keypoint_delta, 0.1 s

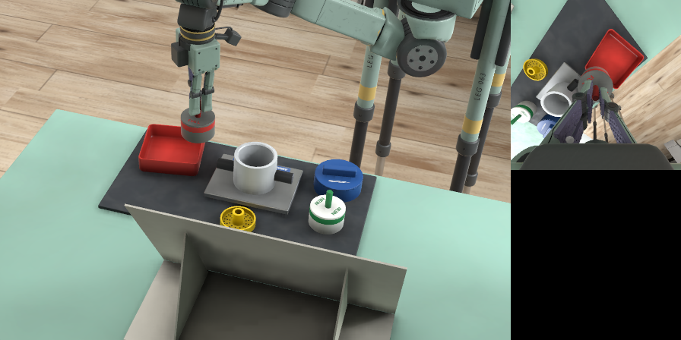R -68 948 1345, 1 100 0, -48 0 88, 10. Camera 1114, 3 64 77, 100 -4 0

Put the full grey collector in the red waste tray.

R463518518494500510503500493
